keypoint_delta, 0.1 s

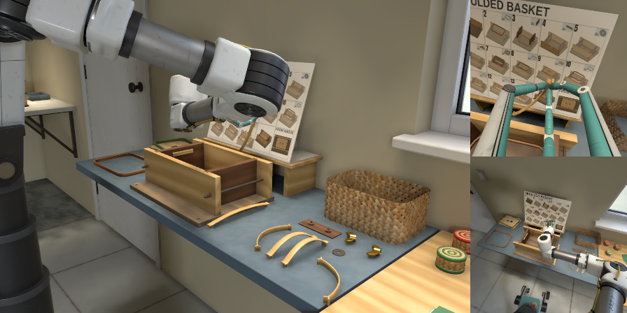R 63 229 1241, 65 32 69, 59 36 -72, 0, tips 0 -8 199, 4 4 199, -4 4 199. Base. Camera 483, 0 28 96, 100 0 0

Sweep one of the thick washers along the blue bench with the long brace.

R499518502496499503503502495t500513495i486490493m514491493 B500500500
